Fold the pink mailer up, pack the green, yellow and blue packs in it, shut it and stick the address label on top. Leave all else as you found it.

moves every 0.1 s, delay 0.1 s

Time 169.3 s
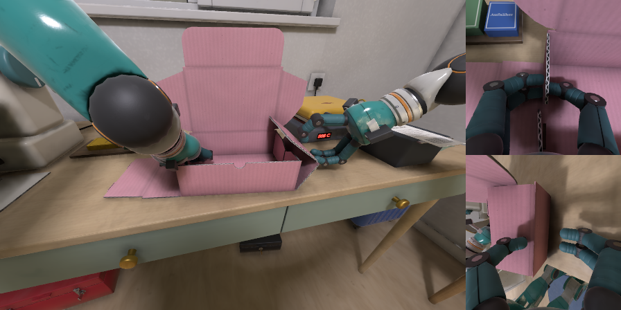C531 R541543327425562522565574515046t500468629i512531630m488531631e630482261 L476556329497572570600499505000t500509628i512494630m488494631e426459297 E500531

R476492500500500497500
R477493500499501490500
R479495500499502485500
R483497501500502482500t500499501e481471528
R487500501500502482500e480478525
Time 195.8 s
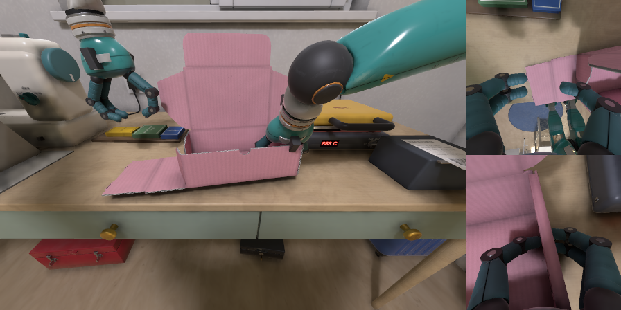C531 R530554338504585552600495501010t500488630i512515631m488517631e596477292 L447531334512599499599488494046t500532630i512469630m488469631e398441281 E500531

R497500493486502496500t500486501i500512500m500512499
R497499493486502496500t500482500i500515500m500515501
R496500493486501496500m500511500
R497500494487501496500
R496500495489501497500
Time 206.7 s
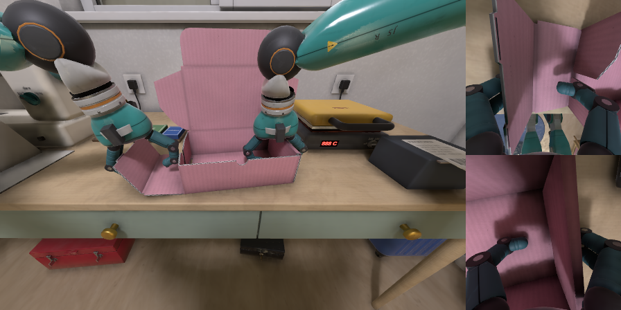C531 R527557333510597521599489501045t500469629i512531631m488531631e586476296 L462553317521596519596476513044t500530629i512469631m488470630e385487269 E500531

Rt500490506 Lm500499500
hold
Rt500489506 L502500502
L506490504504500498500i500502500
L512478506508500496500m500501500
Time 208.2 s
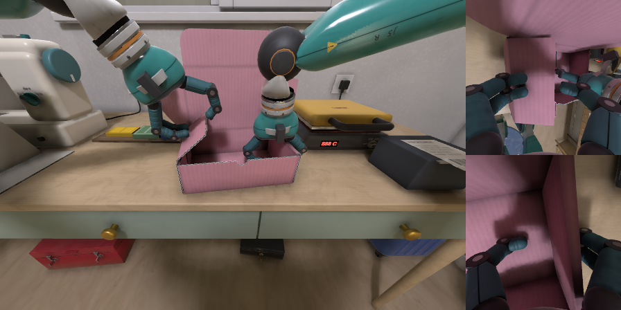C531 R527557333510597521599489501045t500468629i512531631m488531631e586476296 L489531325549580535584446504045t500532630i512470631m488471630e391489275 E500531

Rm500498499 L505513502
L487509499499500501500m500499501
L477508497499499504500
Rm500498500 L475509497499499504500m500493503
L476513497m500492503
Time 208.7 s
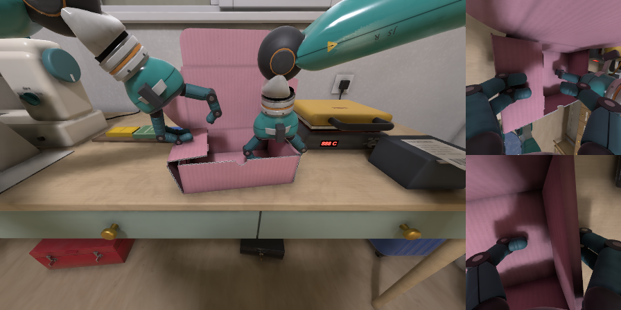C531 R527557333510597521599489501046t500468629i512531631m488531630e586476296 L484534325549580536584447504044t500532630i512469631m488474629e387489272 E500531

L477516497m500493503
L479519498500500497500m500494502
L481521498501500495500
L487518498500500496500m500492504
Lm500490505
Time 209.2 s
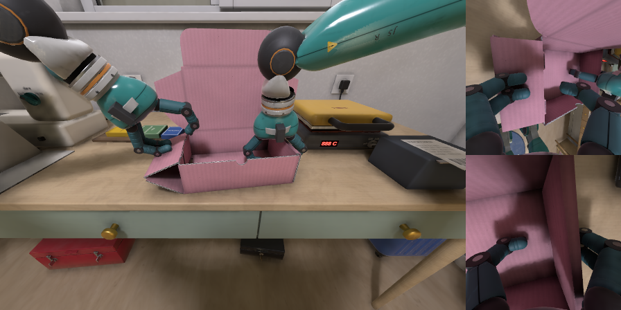C531 R527557333511597521599489501045t500468629i512531631m488531631e587476296 L475540323552577536582443503045t500532630i512469631m488471629e380489263 E500531

Lm500492504
hold
Rm500498499
Lm500498501
L499502502m500499501
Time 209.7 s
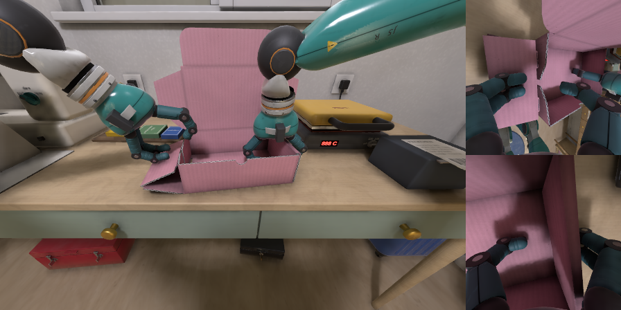C531 R527557333511597521599489501046t500468629i512531631m488531631e586476296 L475541323553577536582443503048t500532630i512469631m488466632e380490263 E500531

L499500502m500499500
L497487502499500503500m500501500
L493472502499500507500
Rm500499499 L486468501498500511500m500501500
L479472499497499514500m500501499
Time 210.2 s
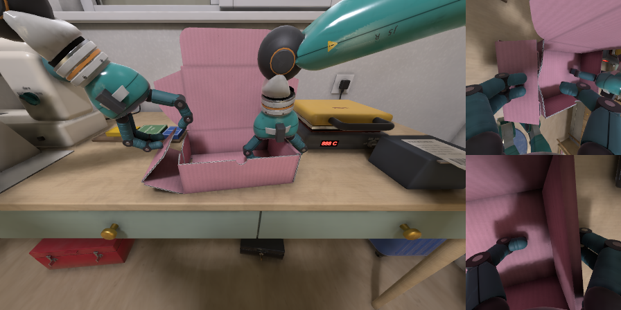C531 R527557333510597521599489501046t500468629i512531631m488531630e586476296 L471532323545582535587451504047t500532630i512469631m488467632e379482265 E500531

L472479498498498511500m500502499e493471497
L466487497499499506500m500502499
Rm500498500 L463496497
L464504496499501499500
L471517497500501497500
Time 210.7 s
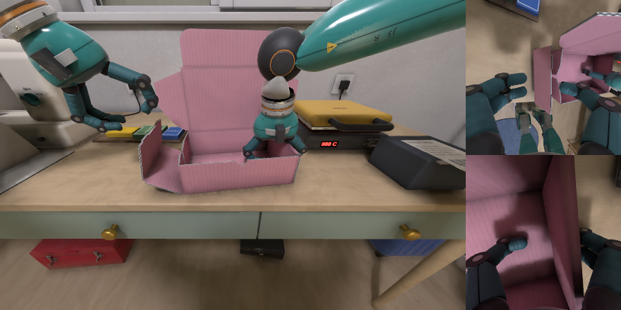C531 R527557333510597521599489501046t500468629i512531631m488531630e586476296 L453527320536587533592460506046t500532630i512469631m488468631e372471256 E500531

L480529499501501495500
L490537501501501493500
L499538502502501490500
L509533502502502488500
L515526503502502487500
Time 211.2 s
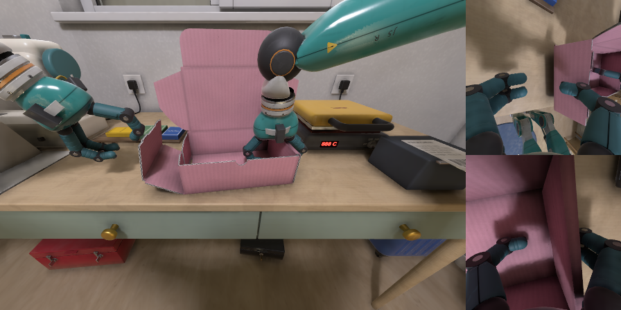C531 R527557333510597521599489501046t500468629i512531631m488531631e586476296 L450544320550580535584446503046t500532630i512469631m488469631e369477249 E500531

L520516503502502487500
L522508503502502488500
L523502504502501490500
L523499504501501491500e505511506
L523497504501501493500
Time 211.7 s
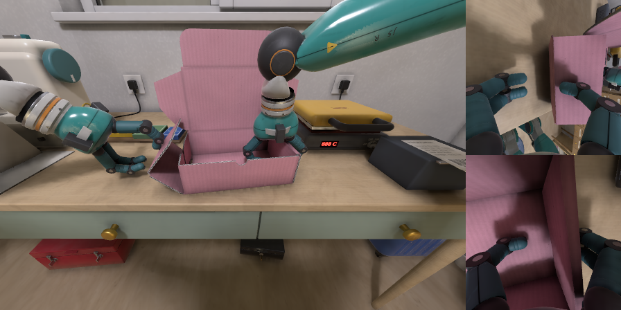C531 R527557333511597521599489501046t500468629i512531631m488531631e586476296 L462546322566566536571429498046t500531628i512469631m488469631e372486250 E500531

L524497504501501495500
L524496503500501498500
L524495503499500503500
L523494504498499509500
L521494505497498514500t500500501
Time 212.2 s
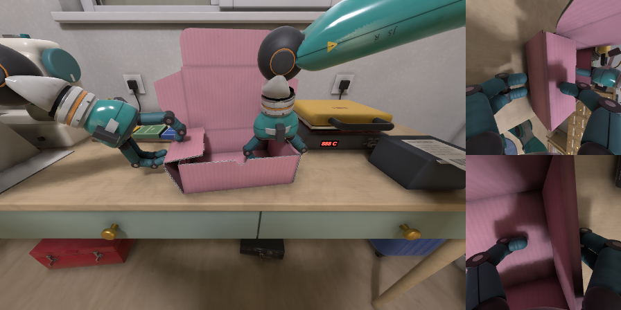C531 R527557333510597521599489501046t500468629i512531631m488531631e586476296 L475542323566566535572430498047t500532629i512469631m488469631e377490258 E500531

L517497505497497517500
L513500504497497518500
L509502504497497518500
L507504503497497518500
L504506503497497518500
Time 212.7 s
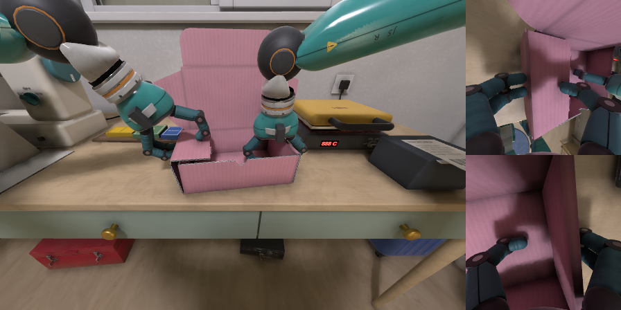C531 R527557333511597521599489501046t500468629i512531631m488531631e586476296 L481543324539586534590457505047t500532630i512469631m488468631e389491273 E500531

L503506502497497517500m500501500
L501505502497498511500
Rm500499500 L500503502499499505500
hold
L500501501
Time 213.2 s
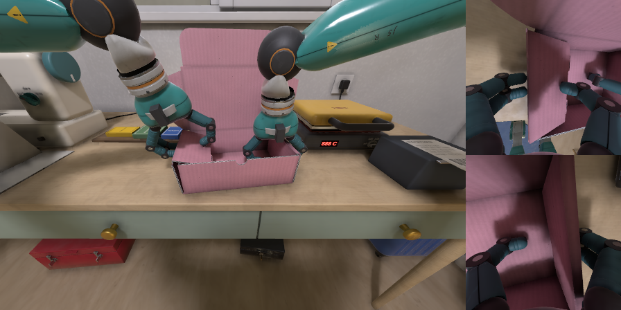C531 R527557333510597521599489501046t500468629i512531631m488531631e586476296 L481544325522592533596473509047t500532630i512469631m488469631e397490279 E500531

hold
hold
Lt500499500
L501501502
hold
L500501502
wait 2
L499505504503499504500t500502501i500505500
L498508506506498509500
L499511506508497511500i500502500
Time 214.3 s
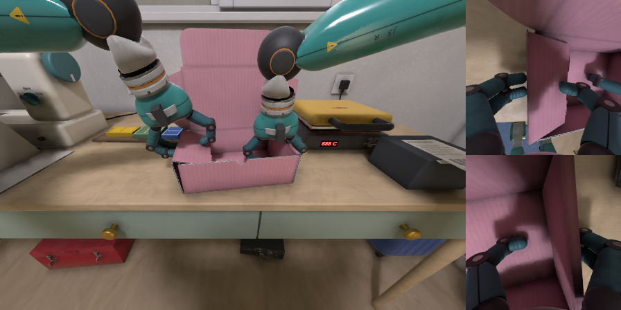C531 R527557333511597521599489501046t500468629i512531631m488531631e586476296 L480545326519591536597477509046t500533630i512470631m488469631e399491281 E500531

Rm500498499 L499512506509496512500t500496499i500501499m500503499
L498513505510497512500i500500499
L497512505510497511500t500496498i500501499m500503499
L496511505510497509500i500501500
L496509505510498507500t500496499i500503500m500503500
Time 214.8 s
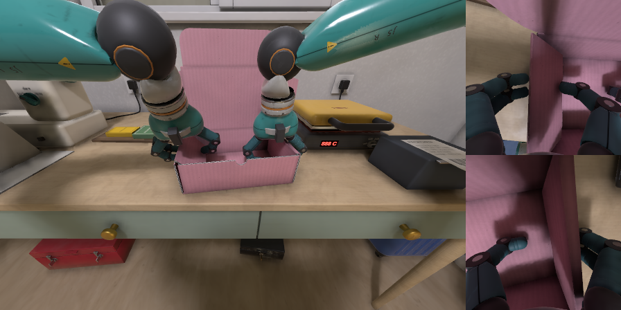C531 R526557333510597521599489501046t500468629i512531631m488531630e586476296 L479550328498585552599495512042t500531629i512472630m488472630e407495284 E500531

L496507504510499504500
L497504503506500502500m500503500
Lt500497500i500502500
Rm500499500 Lt500497500i500502500m500502500
R500501501500500500500 L500501501t500496499i500503499m500503499
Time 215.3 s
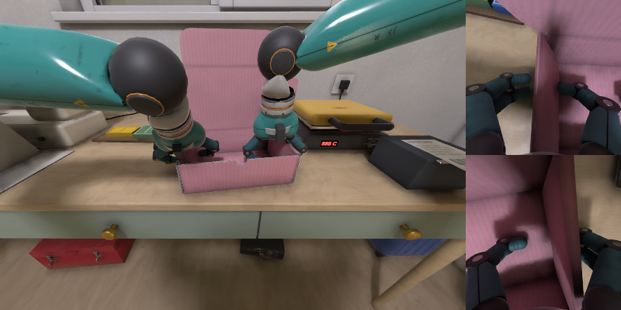C531 R527557333510597521599489501046t500468629i512531631m488531630e586476296 L478552329493579561599499513036t500528629i512475630m488475630e407497284 E500531

Lt500495499i500503499m500503499
Lt500495499i500504499m500504499
Rt500495503m500501500 Lt500495499
Rt500496502 Li500505499m500504499
R500506500t500497501 Lt500495498i500505499m500505499
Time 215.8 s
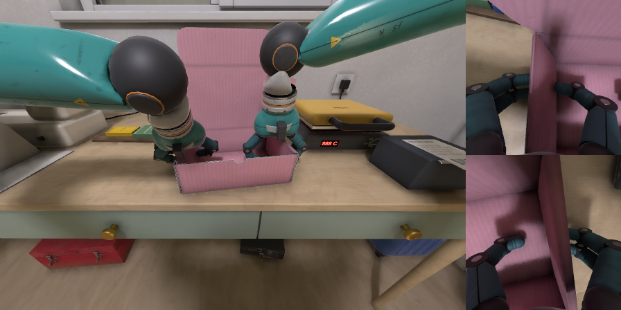C531 R527556333509597522600490501050t500464633i512531631m488530631e587475296 L478552329493579561599499513028t500523628i512478629m488478629e408497284 E500531

R501512499499500497500t500498501 L500502500502500500500t500495499i500506499m500505499
R502518498499501495500t500498501 L499502499503500500500t500494499i500506499m500506499
R503518497499501495500t500498502 L498503500504500500500t500494498i500507498m500506498
L497503502504500501500t500492497i500507497m500507498
Rt500501502i500499499m500497500 L497503502i500507497m500507498
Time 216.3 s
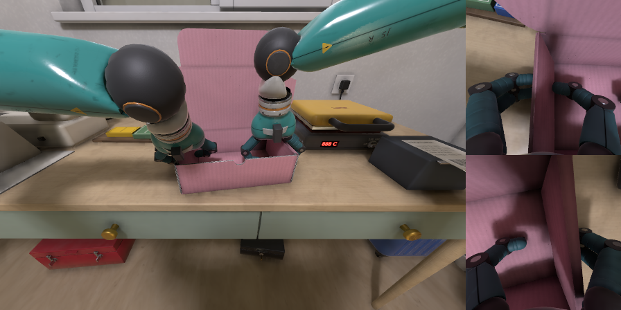C531 R526557333511597522599488501047t500467628i512531631m488531630e585476296 L478552330493575565599498513022t500521628i512482630m488482629e407498283 E500531

Rt500504501i500497499m500495499 L497502502t500491497i500507498
Rt500503501m500496499 Lt500491496i500507498m500506499
Rt500502502i500499500 L499502502t500490496i500507498m500506499
Rm500497500 Lt500489494i500508497m500507498
Rt500500503i500501500m500498500 Lt500488494i500508497m500508498
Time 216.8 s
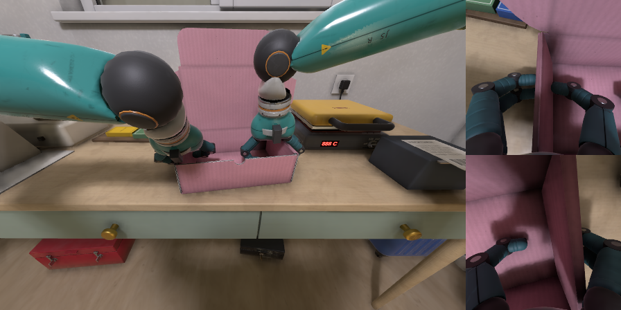C531 R526558333511597521599488500044t500469626i512529630m488531630e585477296 L477552330493575566599498513018t500519629i512485629m488484629e407498283 E500531

Lt500488494i500509497
Lt500488493i500509496m500509497
Rt500499504 Lt500487493i500510496
Rm500499500
Lt500487492i500511496m500510497
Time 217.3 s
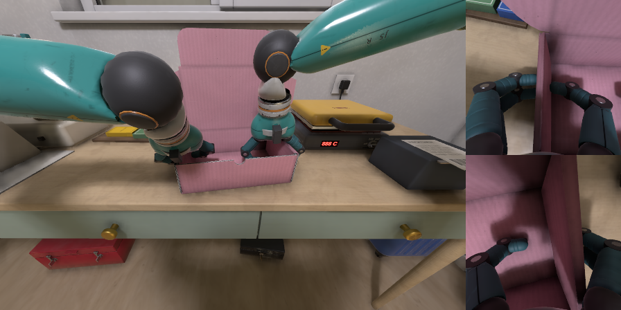C531 R526558333512597521599488501043t500470626i512530630m488531630e585477296 L477552330493575566599498513014t500517629i512486629m488486629e407498283 E500531

hold
Ri500501500 Lt500487491i500511495
hold
Lt500485490i500511494m500510496
Rt500498504
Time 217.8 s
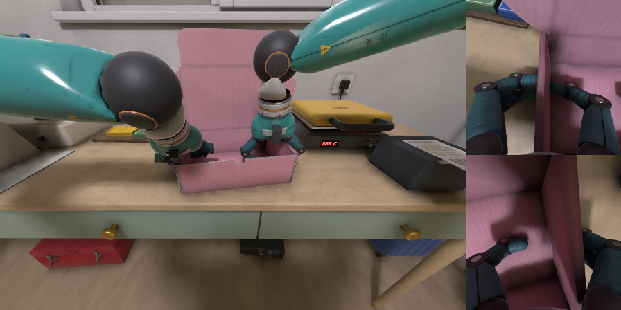C531 R526558333512597521599488500044t500470626i512531630m488531630e585477296 L477552330493575566599498513013t500516629i512487629m488486629e406498283 E500531

hold
hold
hold
hold
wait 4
L502503501500500501500t500486489i500512495
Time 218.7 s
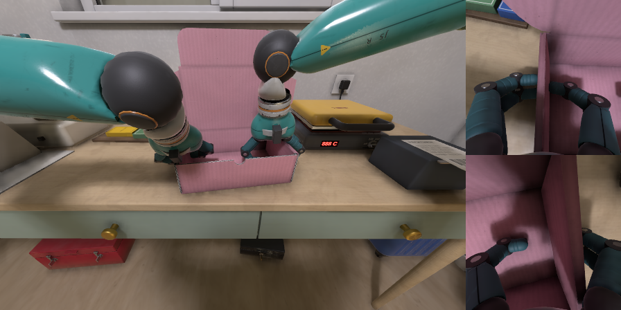C531 R526558333512597521599488500044t500470626i512531630m488531630e585477296 L476552330493575566599499513012t500515629i512487629m488486629e407498283 E500531

L503505501500499503500
L503507501
L503509501
L503510500
L503511500
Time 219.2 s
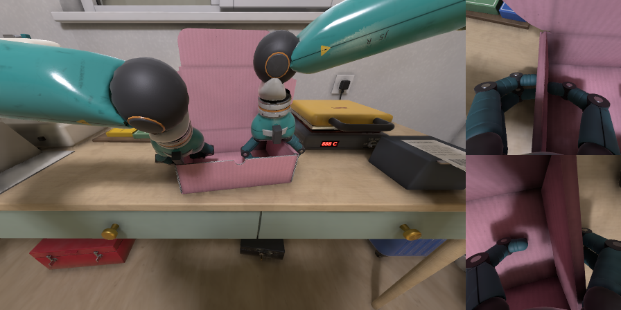C531 R526558333512597521599488500044t500470626i512531630m488531630e585477297 L476553330490574567599501514009t500513627i512487629m488487628e408499283 E500531

L503513500t500489493m500511496
L503514500
L503515499t500491494i500511495
L503517499
L503518500
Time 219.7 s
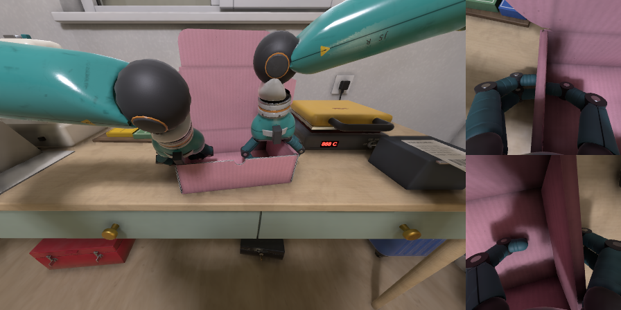C531 R526558333512597521599488500044t500470626i512531630m488531630e585477297 L476554330489575565599501515005t500509626i512487629m488487628e409499283 E500531

L503519500
L502519500m500511495
L502520500
hold
hold
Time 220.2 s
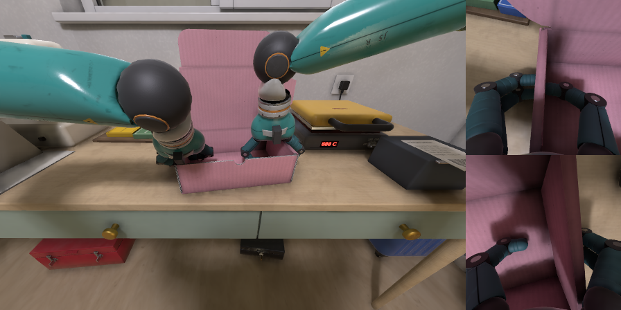C531 R526558333512597521599488500044t500470626i512531630m488531630e585477297 L476555330489576564599502515005t500509625i512487629m488487628e409499284 E500531

hold
hold
hold
hold
L503517500t500494496i500508497m500507497
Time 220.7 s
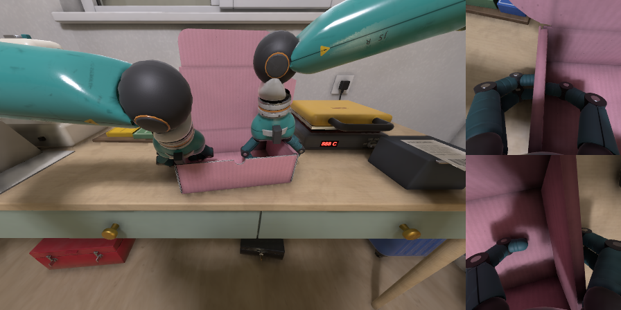C531 R526558333512597521599488500044t500470626i512531630m488531630e585477297 L476555330489576564599502515005t500509625i512487629m488487628e409499284 E500531

L504516500t500497498i500505498m500505498
Lt500499500i500501500m500501500
hold
hold
Lt500503504i500501501m500500501
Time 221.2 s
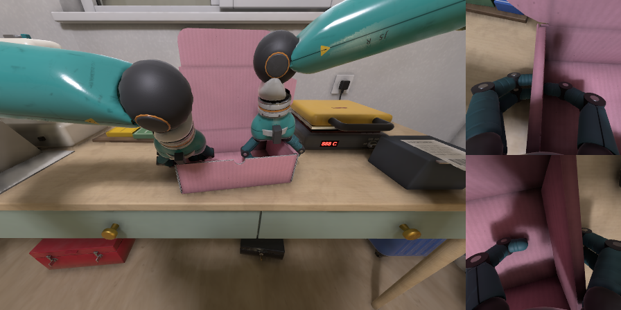C531 R526558333512597521599488500044t500470626i512531630m488531630e585477297 L477555330490577563599501514007t500508625i512484629m488484629e409499284 E500531

Lt500502502i500502500m500502500
Lt500499501i500504499m500504499
Lt500498499
hold
hold
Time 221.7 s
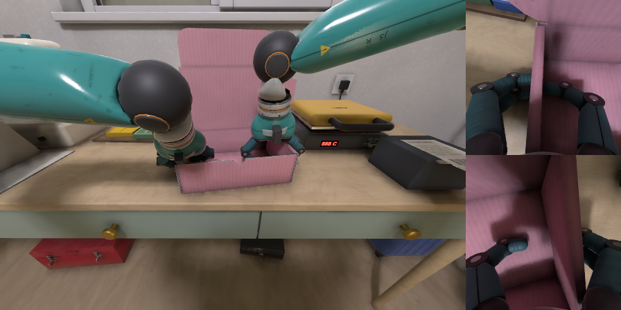C531 R526558333512597521599488500044t500470626i512531630m488531630e585477297 L477555330491577563599501514008t500508627i512483630m488483630e409499283 E500531

L499512501t500501500m500504499
L498509501t500504502i500503500m500503500
L498509501t500507502i500502500
L498509501t500507502m500501500
L499510501i500502500m500502500
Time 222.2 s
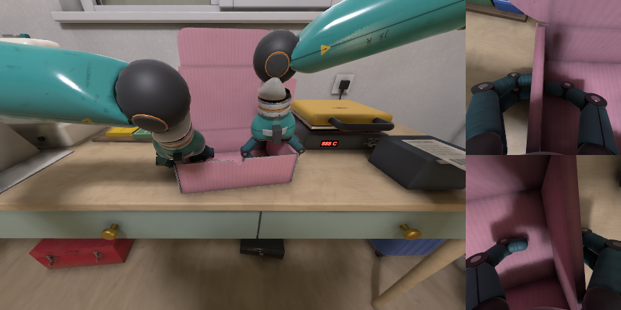C531 R526558333512597521599488500044t500469626i512531630m488531630e585477297 L477555330490577564599501514013t500513629i512483630m488484630e408499283 E500531

L499512501t500503501
L498514501i500503500
Lm500503500
L498515501
Li500503500m500503500
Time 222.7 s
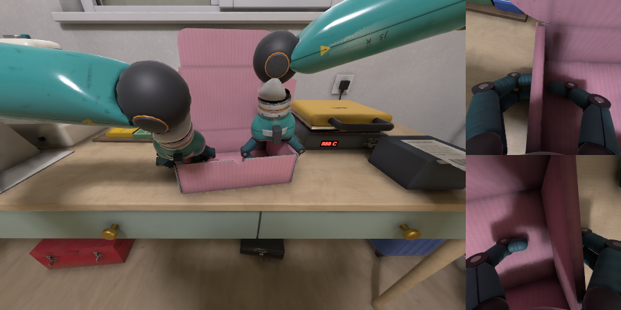C531 R526558333512597521599488500044t500469626i512531630m488531630e585477297 L477556330490577563599501514016t500516630i512484631m488484631e408499283 E500531

Li500504500m500503500
L498514501
Li500504499m500504500
R504511498 L498511501t500495500i500502499m500502500
R502505499500500498500 L498505500503501500500i500501499m500501499
R501500500 L499501500502502499500
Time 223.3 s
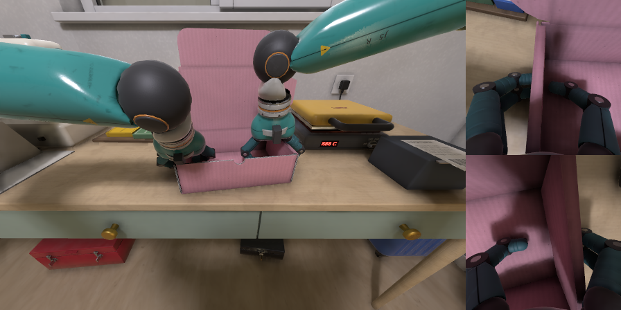C531 R526557333512597521599488500044t500469626i512531630m488531630e585476297 L477555329490577563599501514013t500514630i512484631m488484632e408499283 E500531

R501497500 L499500501t500496500
R500496500t500499502 L499500501503501499500m500501499
Rm500501500 Lt500497500
Rm500501500 Lt500501499
Lt500498497i500504498m500504498
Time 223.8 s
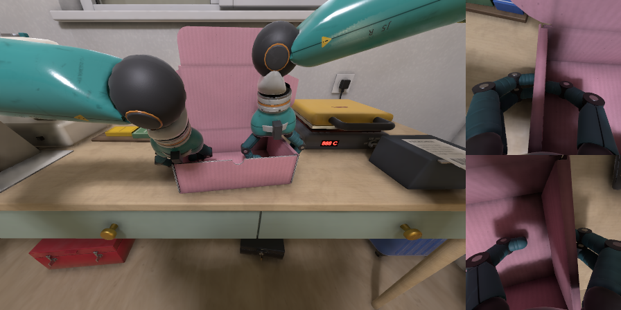C531 R526555333513597521599487500046t500468629i512531630m488531631e585475296 L477555329492577563599500513009t500509630i512484631m488484631e407498282 E500531

Lt500495496i500507497m500507497
Lt500493495i500507496m500508496
Lt500494496i500506497m500506497
R500503499 L500503498t500494496m500506497
hold
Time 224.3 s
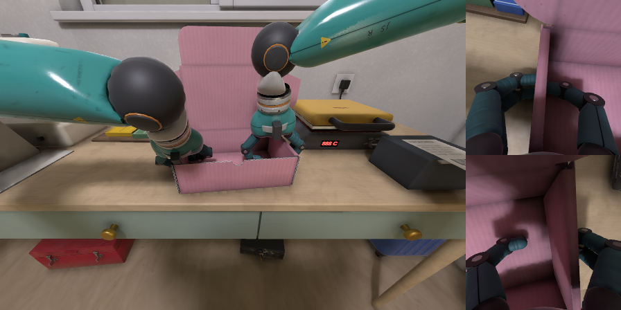C531 R526556333513597522599486500046t500468629i512531630m488531630e584475296 L476555329492577564599500513005t500509628i512487630m488486630e407498282 E500531

R499503499
L500503499t500494496
hold
L500503500
R500501501500502500500 L499503504500502500500
R500501503500504500500 L499503508500504500500
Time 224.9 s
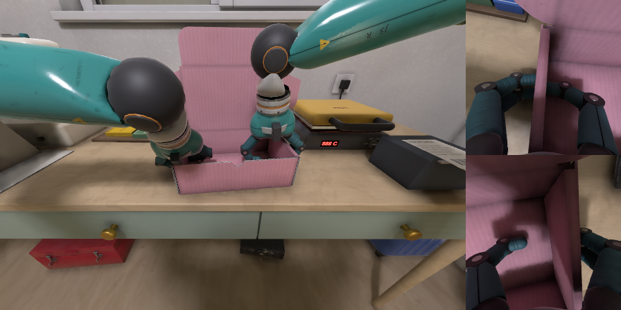C531 R526556333513597521599486500046t500468629i512531630m488531630e584476297 L477555329492577563599500512005t500508628i512487630m488486630e407498282 E500531

R500501504499504500500m500499500 L499502512501504500500
R501501504499504500500 L499502513501504500500
R500501504500504500500 L499502513501504500500
R500501505501505500500 L499502513501505500500
L499502509
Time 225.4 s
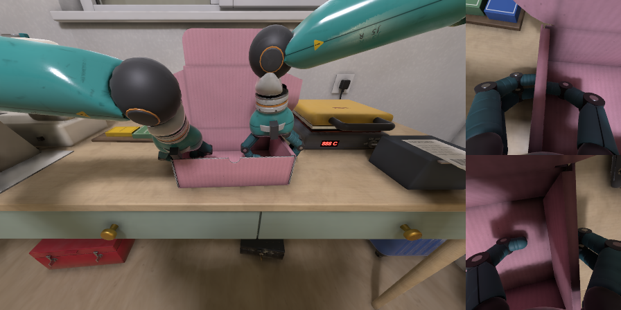C531 R526556335515597520599486492046t500468629i512531630m488531630e582476297 L477555335497577564600500505005t500508628i512487630m488486630e405496282 E500531

hold
hold
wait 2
R500500501
hold
hold
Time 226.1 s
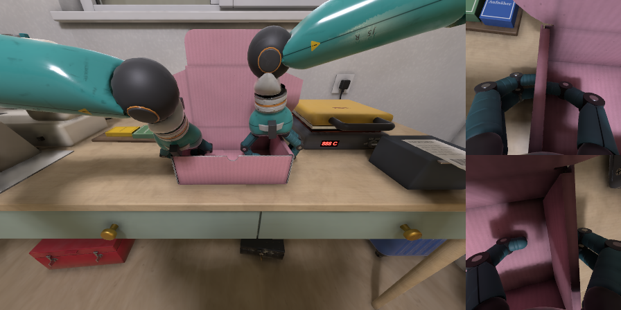C531 R526556335515597520599486490046t500468629i512531630m488531630e582476297 L477555336498577564600500503005t500508628i512487630m488486630e405495283 E500531

R500500500
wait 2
B507498500
B521495499
B534493498
Lt500494497i500506497m500507496 B540492498
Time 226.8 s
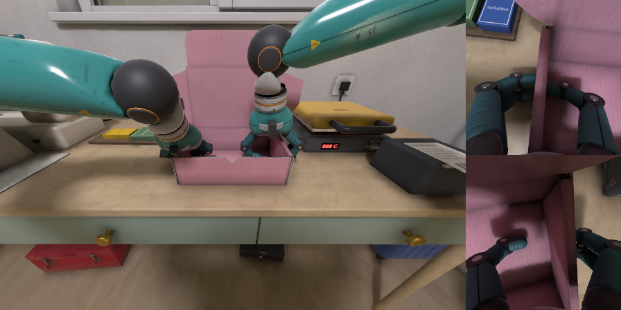C531 R526555335515597521599486490046t500468629i512531630m488531631e582476298 L477555337499576564600500503005t500508628i512487630m488486630e405496283 E500531

B535493499
B520496499
L499502498
R499498496500500500500
hold
